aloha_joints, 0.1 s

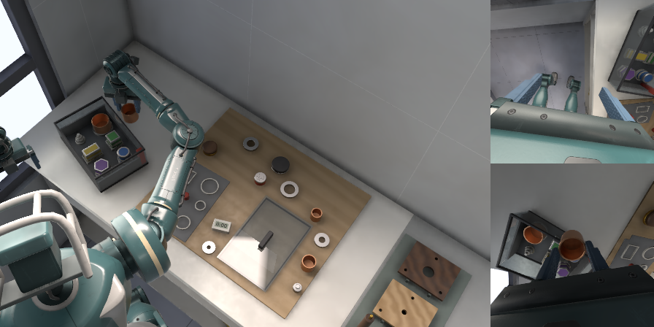R joints 90 55 -76 68 85 -103 55, 535 -426 966, -1 0 -100, -67 -74 0, 50. L joints 108 4 -91 75 -73 95 -109, 463 -42 1028, 0 0 -100, 0 -100 0, 110. Torso joints 333. Base. Camera -497 -93 2386, 40 -31 -86, -58 -81 3
[1.882, 0.078, -1.586, 1.300, -1.275, 1.662, -1.908, 1.00, 1.563, 0.953, -1.328, 1.183, 1.477, -1.793, 0.954, 0.45, 0.333, 0.000, 0.000, 0.000]

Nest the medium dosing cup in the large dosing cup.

[1.881, 0.080, -1.586, 1.301, -1.275, 1.661, -1.908, 1.00, 1.592, 0.775, -1.330, 0.994, 1.443, -1.792, 0.941, 0.44, 0.333, 0.000, 0.000, 0.000]
